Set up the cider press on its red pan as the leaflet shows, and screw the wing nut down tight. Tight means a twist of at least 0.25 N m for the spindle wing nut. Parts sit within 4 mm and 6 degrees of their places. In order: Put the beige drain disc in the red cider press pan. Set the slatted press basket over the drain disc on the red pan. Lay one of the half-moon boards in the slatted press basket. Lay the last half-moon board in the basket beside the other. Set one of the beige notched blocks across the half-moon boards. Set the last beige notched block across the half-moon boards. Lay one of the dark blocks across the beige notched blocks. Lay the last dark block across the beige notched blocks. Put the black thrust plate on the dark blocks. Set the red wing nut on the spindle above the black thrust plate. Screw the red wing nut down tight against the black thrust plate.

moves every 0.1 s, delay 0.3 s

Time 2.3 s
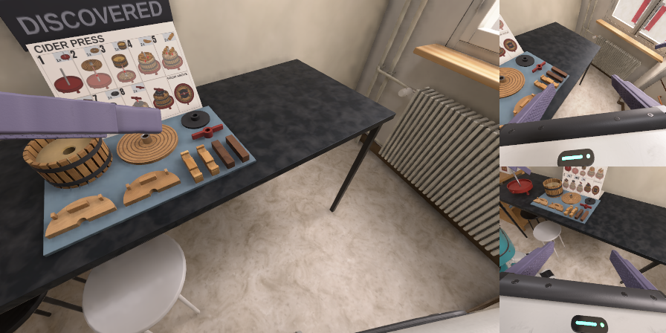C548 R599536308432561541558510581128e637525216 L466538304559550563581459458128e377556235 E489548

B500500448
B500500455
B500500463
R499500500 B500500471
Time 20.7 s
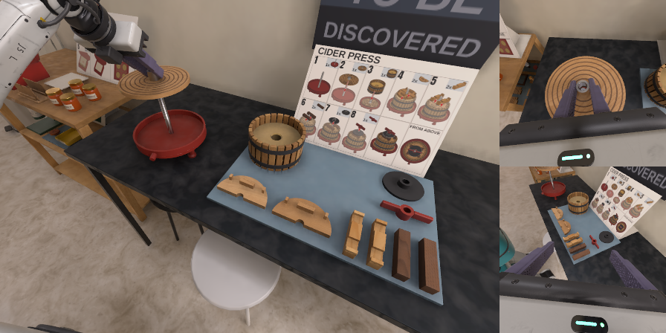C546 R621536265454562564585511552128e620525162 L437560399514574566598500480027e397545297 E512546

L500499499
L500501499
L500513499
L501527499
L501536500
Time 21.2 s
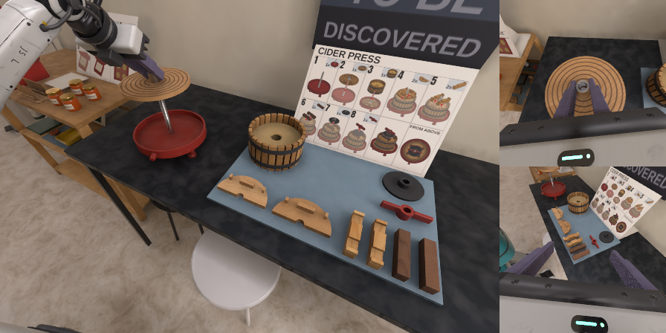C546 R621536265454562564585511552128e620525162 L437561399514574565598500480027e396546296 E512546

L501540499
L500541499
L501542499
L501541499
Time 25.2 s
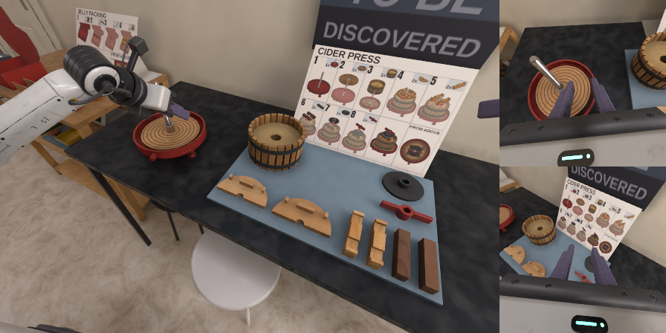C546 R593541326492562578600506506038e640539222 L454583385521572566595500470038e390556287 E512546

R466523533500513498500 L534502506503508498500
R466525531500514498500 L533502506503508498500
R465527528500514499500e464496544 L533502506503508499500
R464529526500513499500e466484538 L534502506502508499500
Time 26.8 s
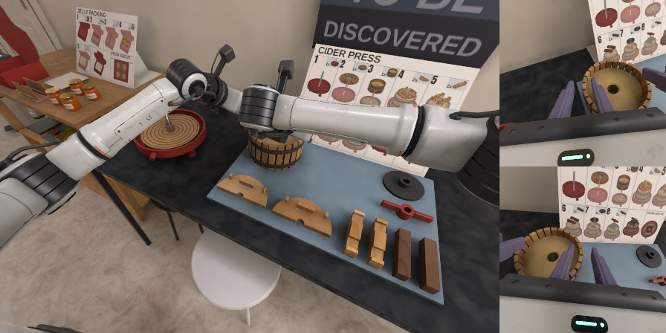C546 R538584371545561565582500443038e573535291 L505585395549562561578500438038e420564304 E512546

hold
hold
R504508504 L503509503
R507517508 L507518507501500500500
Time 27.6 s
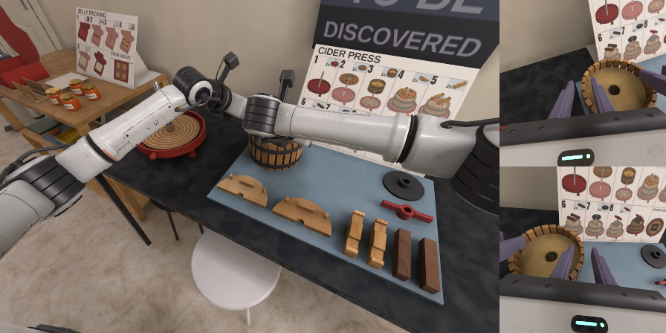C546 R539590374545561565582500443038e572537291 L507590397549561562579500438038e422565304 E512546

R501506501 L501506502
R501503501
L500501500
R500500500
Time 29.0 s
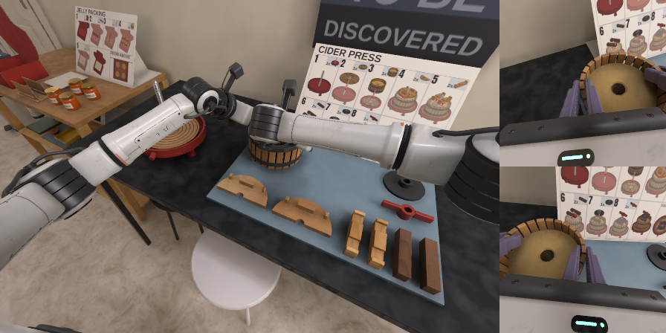C546 R541596376544562565583499444014e572540291 L509596399548562562579500438014e425567303 E512546

R513454504501491500500 L506452493502491499500
R514455504501491500500 L507453493502491499500
R514456504500491500500 L508455492501491499500
R514456503500492500500 L508455492501491499500
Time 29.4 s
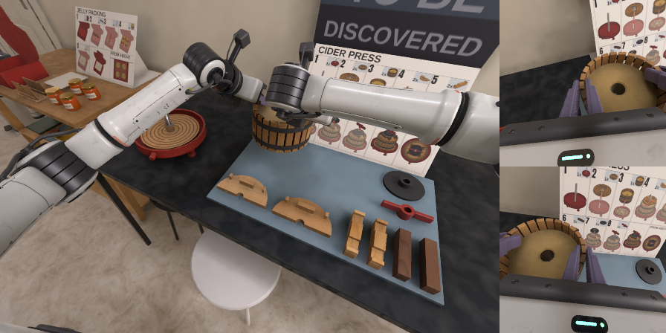C546 R545576377537562569588500452014e580531290 L511577397542562566584500446014e427560307 E512546

R514456503501492500500 L508455492501492499500
R513457503501492500500 L508455492502492499500
R512459503500493500500 L508458492502492499500
R511463502500494500500 L508462493501494499500
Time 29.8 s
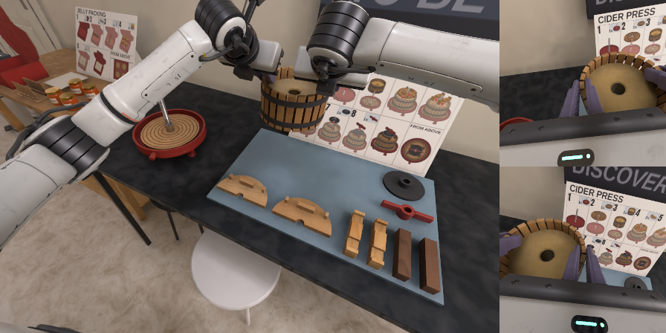C546 R551558379527562573594500466014e591523286 L515558394532562571591500459014e434552311 E512546

R509471500 L506470495501497499500
R506480499 L504479497
R503489499 L502489498
hold
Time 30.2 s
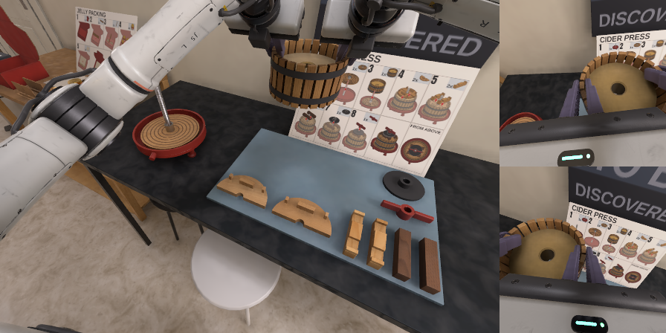C546 R556542381518562576597500477014e598516281 L518542392524562575595500469014e443541314 E512546

hold
hold
L499497498
B500500507
B500500521
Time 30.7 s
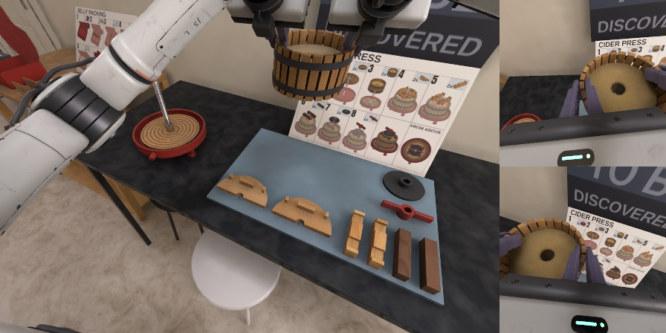C546 R557538381518562576597500477013e599514281 L519539392525561575595500469014e446538314 E512546

R498498499 B500500536
L496497499 B500500548
R498497500 B500500558
L498496498 B500500566
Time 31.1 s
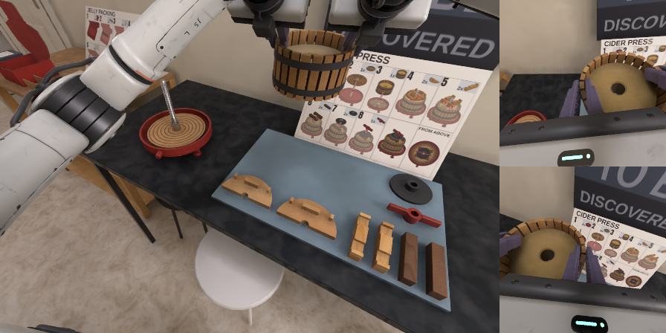C546 R557538381518562576597500477013e598515281 L519539392524561575595500469014e445538314 E512546

R499497499 B500500571
B500500572
B500500570
L500497497 B500500565
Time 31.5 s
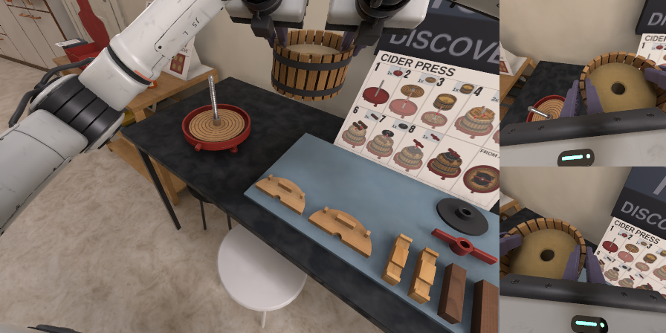C546 R556538381518562576597500477013e600514278 L519539392525561575595500469014e448538316 E512546

B500500557
B500500546
R502498498 B500500533
R503498498 L502497497 B500500519
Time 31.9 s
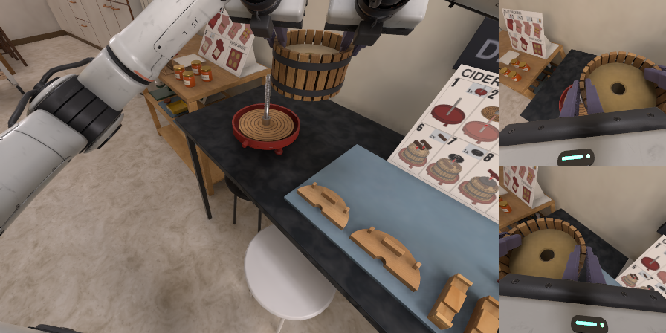C546 R556538381518562576597500477013e600514279 L519539392525561575595500469014e447538315 E512546

hold
R503497499 L502496497
hold
L500497498500500499500
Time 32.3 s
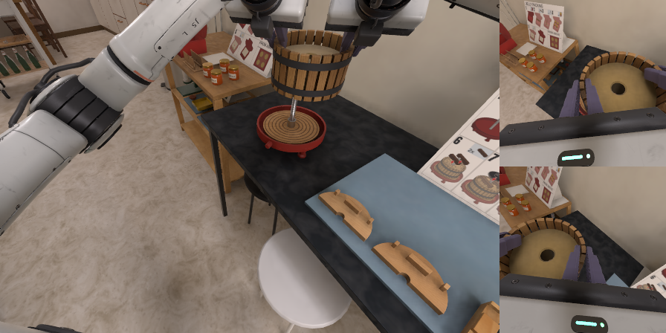C546 R556538381518562576597500476013e598514281 L519539392525561575595500469014e445538314 E512546

L500497498
hold
hold
R499498508500500500500 L499498508
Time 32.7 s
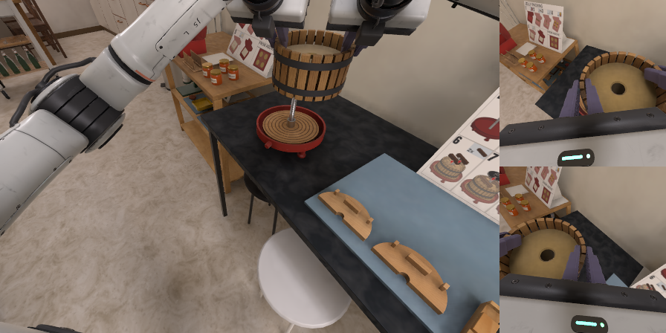C546 R557538381518562576597500477013e599515281 L519539392525561575595500469014e445538314 E512546

R499499519 L499499519
R498501530 L498501530
R498502535500500500500 L499501535500500500500
R498501534499500500500 L499500534499500500500
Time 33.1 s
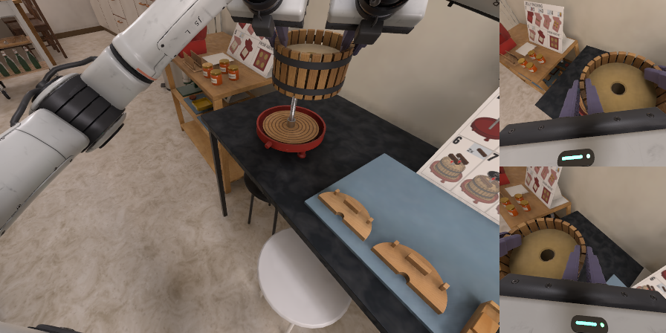C546 R557538384518563576597500477013e597515281 L519539395525561575595500469014e446538314 E512546

R498501530 L499500530
R498503520 L499501521
R498506512 L499504512
R499509505500500500500 L500508504
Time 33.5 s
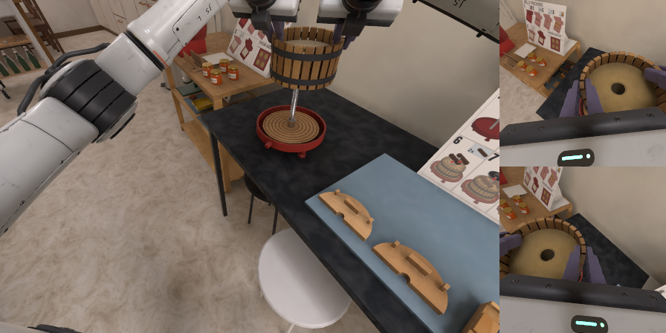C546 R556540399518564574597499477013e585516286 L518541409525563574595499469014e452533314 E512546

R499514500 L500513500500500500500
R499521498 L500520499
R499528498 L500527499
R499534498 L500533498
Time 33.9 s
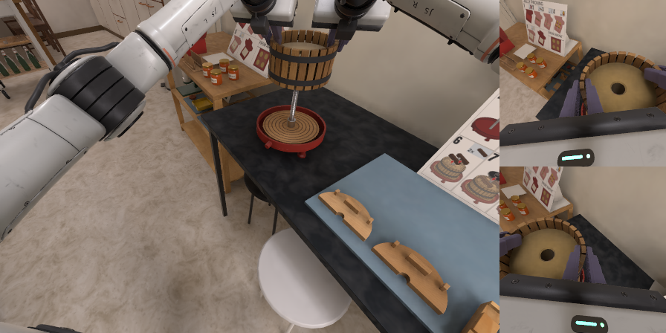C546 R556545404518564575597499477013e578518289 L518545415524563574595500469014e455532314 E512546

R499536498 L500536498
R499536498 L500536498
R499535498 L500534499
R499528498 L500528499
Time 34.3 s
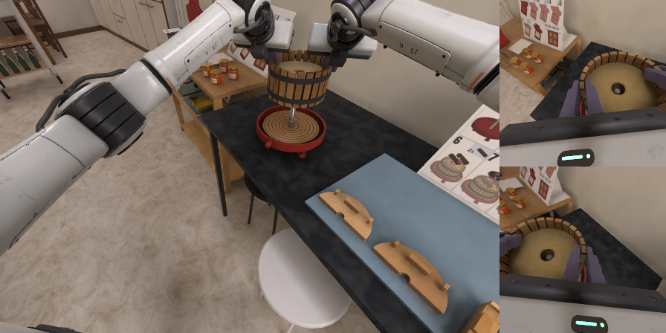C546 R556559404518564575597500477013e581524289 L518559415525563574595500468014e453540313 E512546

R499520498500500500500 L500519498
R499508497 L500508498
hold
hold
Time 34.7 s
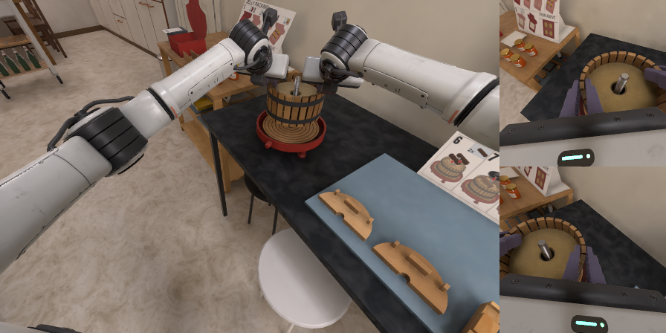C546 R556574404518564575597500477013e582532289 L518574415525563574595500468014e451548312 E512546

hold
R499502500499500500500 L500501500499499500500
R500508500499500501500 L500507500498499500500
R500511499 L501510500
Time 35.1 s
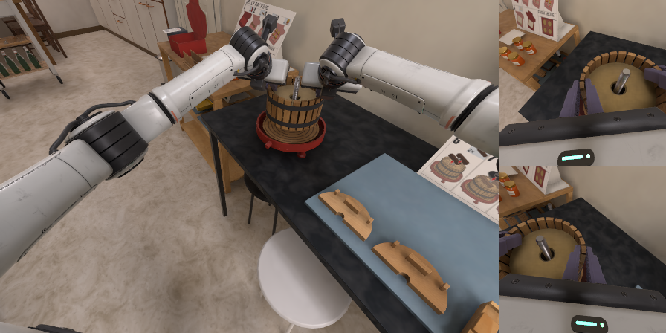C546 R556576404518564574597500477013e583533289 L518576415525563573595500468014e451550312 E512546

R500510499500500500500 L500510499
R499511498 L499511499
R499513498 L500512499
R499511498 L500510499
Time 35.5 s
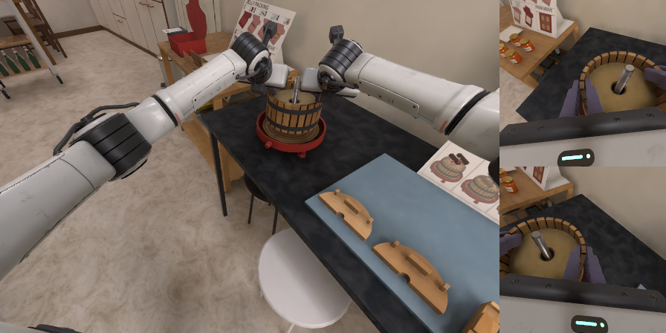C546 R556580404518565573597500477013e582535289 L518580415525565572595500468014e452550312 E512546

R499506498 L500505499
R499501498 L500501499
hold
hold
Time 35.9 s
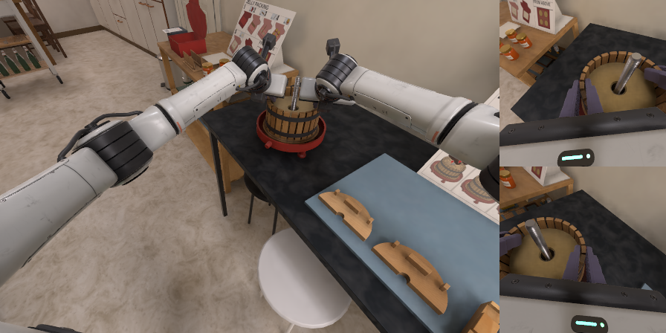C546 R556586404518565574597500477013e581538289 L518586415525564572595500468014e452553311 E512546

R499502499499500500521 L500502500499499500520
L500501500
hold
hold
hold
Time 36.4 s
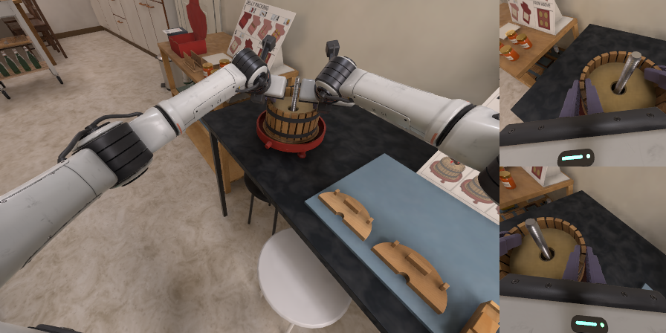C546 R556586405518565574597500477013e581538290 L518586416525564573595500468014e452554311 E512546

hold
hold
hold
hold
hold
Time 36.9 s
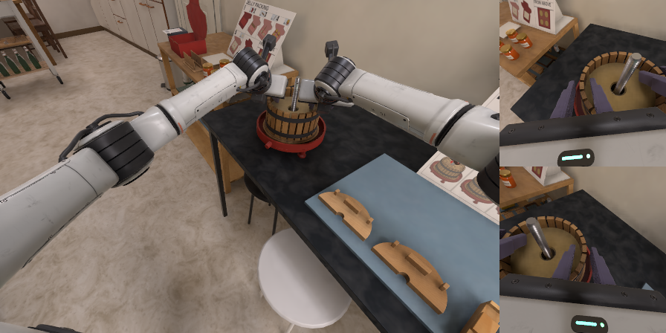C546 R556586404518565574597500477034e581538290 L519586416524564572595500468034e452553312 E512546

R499495494 L497494493
R497488488 L495487485
R495480480 L491479476e479506500
R493476475 L489473470
R492473473 L488470468
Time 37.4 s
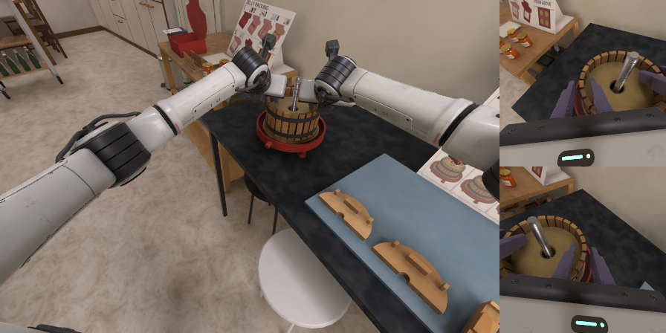C546 R555585403518566573597500477034e582538289 L518585413524565572595500469034e451554311 E512546

R492474473 L489472468
R494479479 L491477474
R496486486 L493483482
R498493493 L496492491
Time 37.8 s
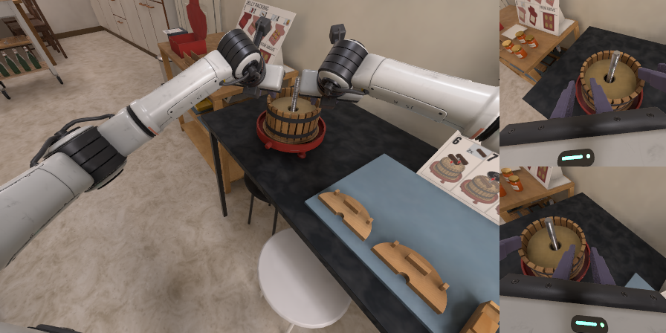C546 R552575392518565574597500477034e590533287 L514573400524564573595500468034e440556311 E512546

R499498498
hold
hold
L500499500 B500500499
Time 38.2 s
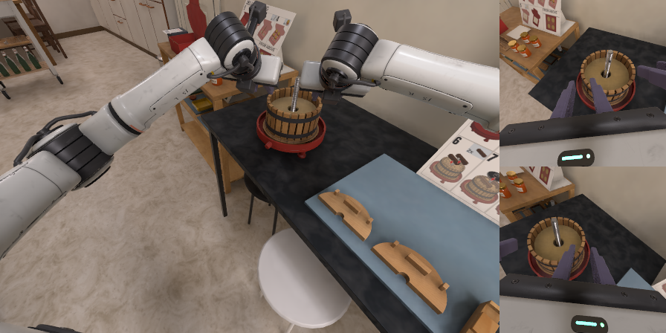C546 R551569387518565574597500477034e594530286 L511567394524564573595500469034e435555311 E512546

B500500494
B500500485
B500500473
R502500500 L502500500 B500500462
B500500452
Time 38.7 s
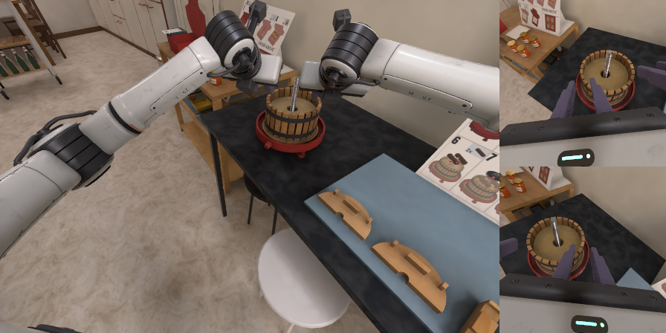C546 R551569387518566573597500477034e594530286 L511567394524565572595500468034e435555311 E512546

R501500499 B500500444
L501500500 B500500436
R501500500 B500500430
R501500500 B500500426
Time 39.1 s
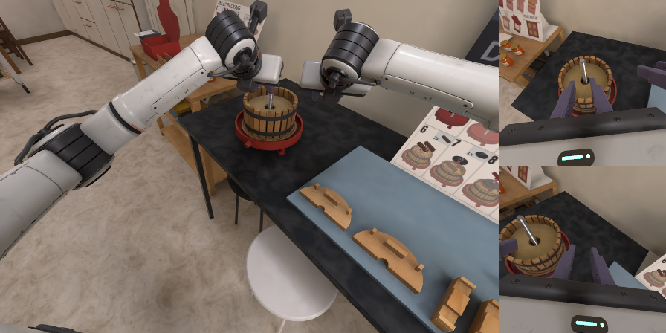C546 R552569387518566573597500477034e594530286 L512567394524565572595500468034e436554311 E512546

B500500424
B500500423
B500500424
L501500499 B500500426
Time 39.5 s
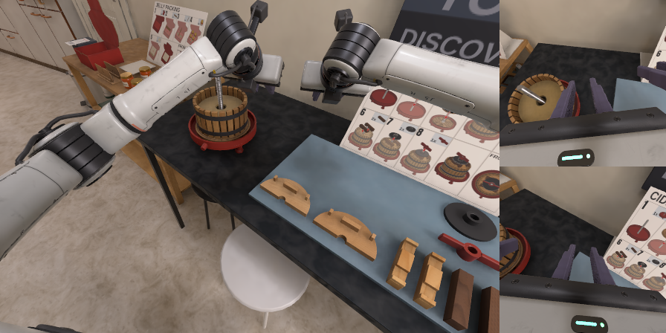C546 R552569386518566573597500477034e594530285 L512567394524565572595500469034e436554311 E512546

B500500430
B500500435
L499500500 B500500442
B500500451
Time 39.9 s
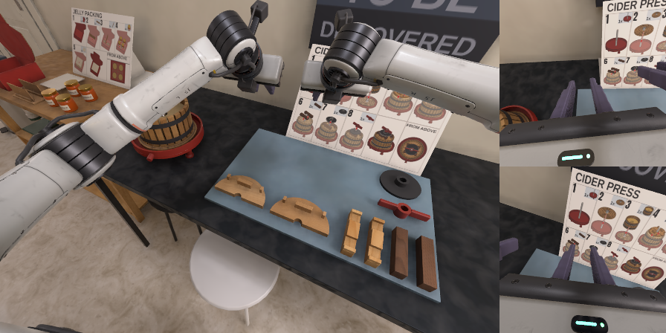C546 R552569386518566573597500477034e594530285 L512567394524565572595500469034e436554311 E512546

B500500461
R499500500 L498500500 B500500471
B500500482
R498500501 B500500492
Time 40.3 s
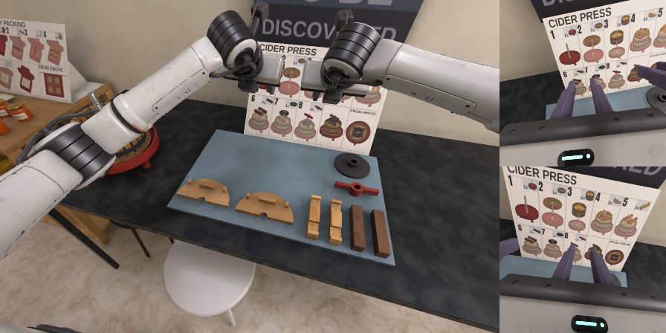C546 R552569386517566573597500477034e594530285 L512567394524565572595500469034e436554311 E512546

L499500500
hold
hold
hold
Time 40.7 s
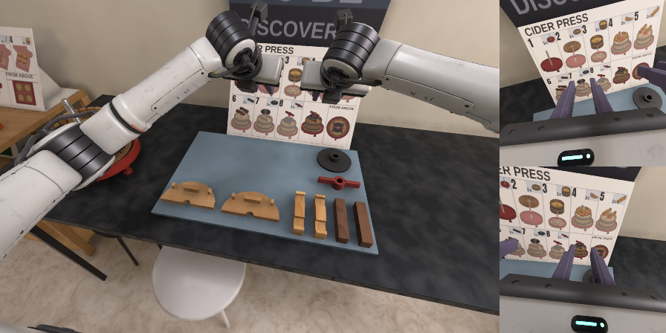C546 R551569387518566573597500477034e594530286 L511567394524565572595500469034e436555311 E512546

R508500492 L493504493500500500526
R518499483 L485508484499499500500
R530499473499502500500 L477513475497498501500
R537499466498503501500 L471516469495498502500
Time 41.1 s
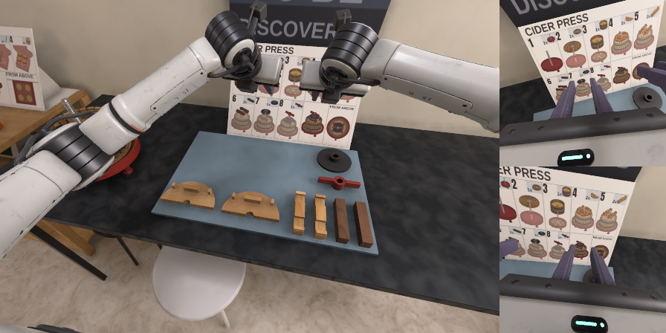C546 R551569387518566573597500477034e594530286 L511567394524565572595500468034e435555311 E512546

R540499463498504501500 L467518466494497502500
R540499462498504500500 L467519464493497502500
R541500462498504500500 L467520464493497502500
R541500461497505501500e532498465 L466520464493497502500
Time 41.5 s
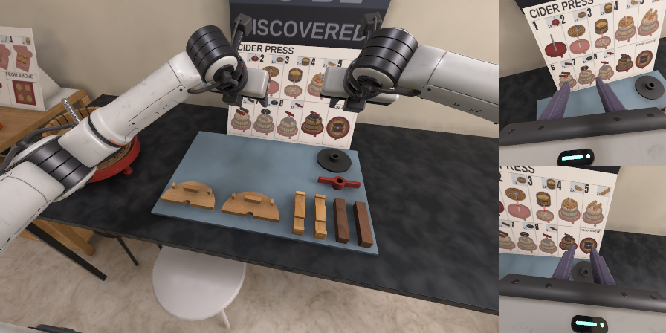C546 R563569376519566572597500475034e607530278 L502573383522568570596500470060e425559308 E512546

R541500461497505501500e528496464 L466520464493496503500
R541499462497504501500e527497460 L466520463492496503500
R542500462497504500500 L466520464492497502500
R541498462498505500500 L467520464493497502500
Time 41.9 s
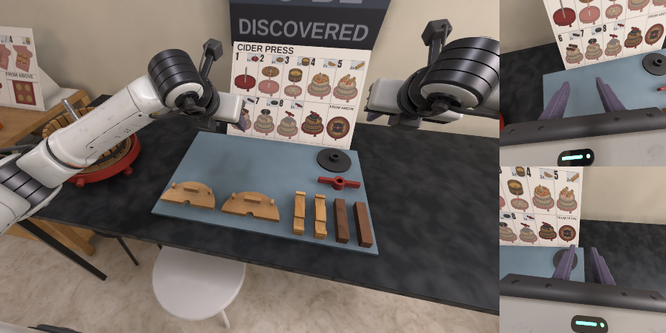C546 R581569359523568570595500469034e623530264 L488581367517574565597499475060e412563301 E512546

R540499462498505501500 L468523465494497502500
R541500462497504501500 L470524467494497501500
R541499462497504501500 L477522475496498501500
R541499462498505501500 L486518484
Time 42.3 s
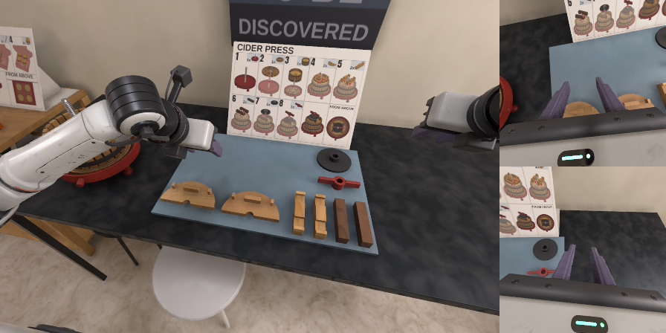C546 R599568343527570566593500463034e634530246 L474589351512581558598500480060e399564292 E512546

R541500462498505501500 L493511493
R540500462498504500500 L497503498
R539502462498503500500
R538505464498503501500
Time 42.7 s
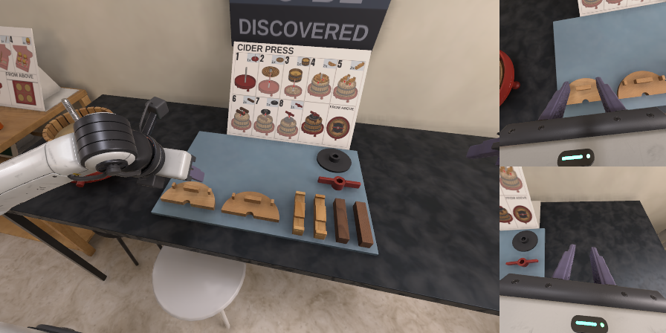C546 R615567329529572563591500458034e640531224 L464598341510583554598500482060e389564281 E512546

R530510472
R520513482
R510509491
hold
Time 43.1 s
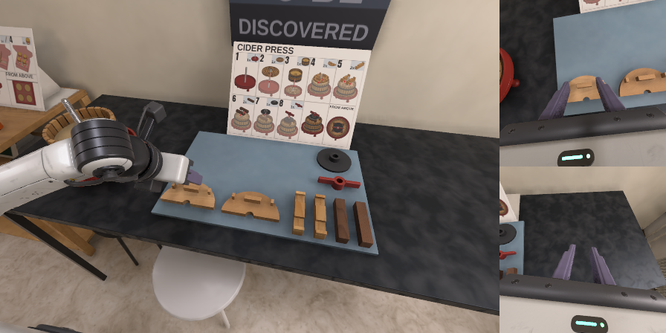C546 R635568310532574559588500453034e640532202 L463599339510584554598500482060e388563280 E512546

hold
hold
hold
L501509503
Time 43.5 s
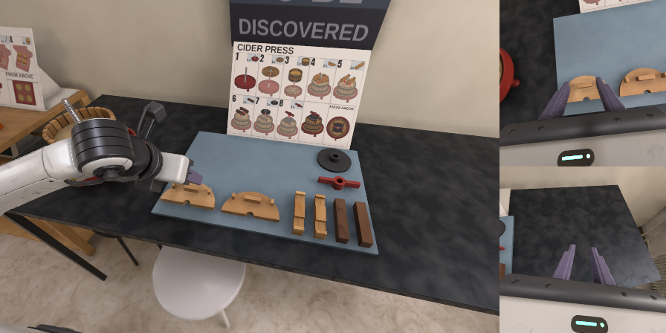C546 R640572306532574559588500452034e638532194 L463599339510584554598500482060e388563281 E512546

L502518506
L503522507
L502522507
L501517505
L501511504500500500460
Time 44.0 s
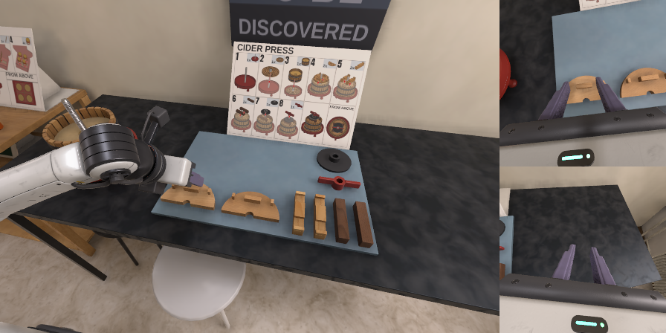C546 R640572306532575559588500452034e638532194 L464603341510584554598500482060e388565280 E512546

L501506501500500500460
L500503501500500500460
L500500500500500500460
L500500500500500500460
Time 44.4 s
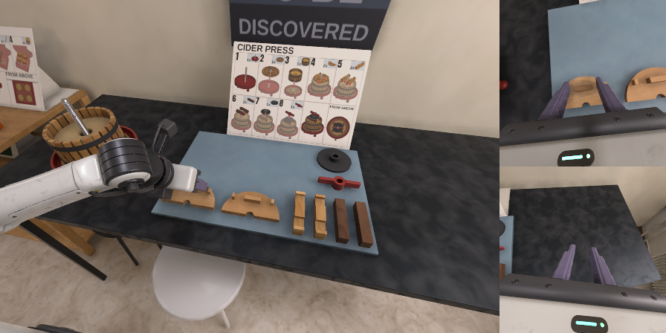C546 R640572306532575558588500452034e638532194 L464611343510584554598500482060e389568279 E512546

L500500500500500500490
L500500500500500500490
L500500500500500500490
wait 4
L499489501
L496477504
L490467512500499500500
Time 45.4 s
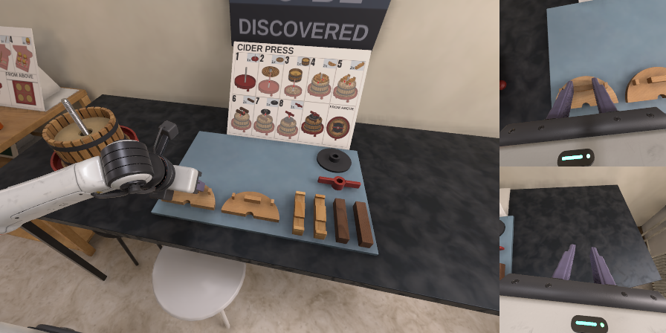C546 R640572306532575558588500452034e638532194 L464611343510584554598500482042e389568279 E512546

L483462520500498500500
L478460525500497500500
L476460527500496500500
L476460528500496500500
